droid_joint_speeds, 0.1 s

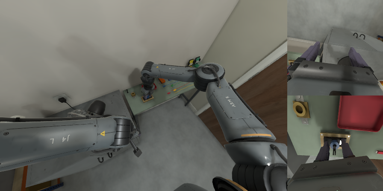R joints 87 30 -107 71 -71 3 -62, 574 -238 38, 0 0 -100, 25 -97 0, 39. L joints 126 -1 -127 123 -41 13 -152, 321 5 136, 0 0 -100, 0 100 0, 94. Torso joints 495. Camera 221 -30 715, 47 -23 -85, -44 -90 0

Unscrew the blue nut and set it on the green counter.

[-0.02, 0.00, 0.03, 0.00, -0.01, -0.02, 2.04, 0.58, 0.00, 0.00, 0.00, 0.00, 0.00, 0.00, 0.00, 0.00, 0.002]
